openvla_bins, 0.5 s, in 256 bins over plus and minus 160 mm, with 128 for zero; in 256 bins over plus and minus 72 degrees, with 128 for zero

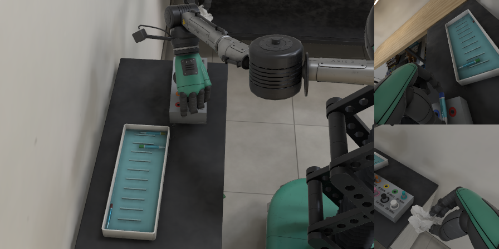R 30 -305 1389, 4 89 46, -99 9 -9, 8, tips 11 29 125, 25 53 126, 6 52 128, -10 43 56, -22 42 51. L -3 -33 1229, 1 71 71, -20 -69 70, 49, tips 7 15 121, 21 -53 124, 7 -44 74, -10 -41 66, -21 -39 59. Base. Camera 960, 0 -66 -75

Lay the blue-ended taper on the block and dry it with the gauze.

128 128 128 128 128 128 0 128 128 128 128 128 128 128 128 128 128 128 128 128 128 128 128 130 129 128 128 128 90 128 128 128 128 128 128 128 128 128 128 128 128 128 128 128 128 128 128
